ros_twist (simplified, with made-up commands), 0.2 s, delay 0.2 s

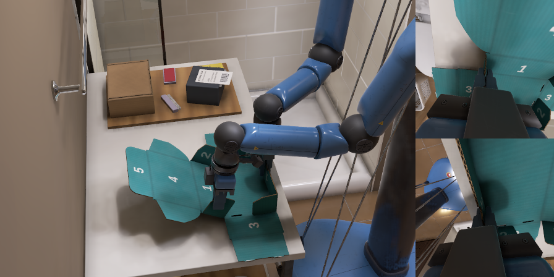R 380 3 884, 1 -1 -100, 99 -17 1, 8. L 555 117 918, 14 -2 -99, -17 -98 -1, 7. Base. Camera 867 1162 2057, -20 -74 -64, -96 29 -3

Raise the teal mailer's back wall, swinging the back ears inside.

right_twist: {linear: {x: 0.000, y: 0.000, z: 0.000}, angular: {x: 0.00, y: 0.00, z: 0.00}}
right_gripper: {position: 0.006}
left_twist: {linear: {x: -0.078, y: 0.016, z: -0.082}, angular: {x: -0.07, y: -0.41, z: -0.03}}
left_gripper: {position: 0.005}
cmd_vel: {linear: {x: 0.000, y: 0.000}, angular: {z: 0.00}}
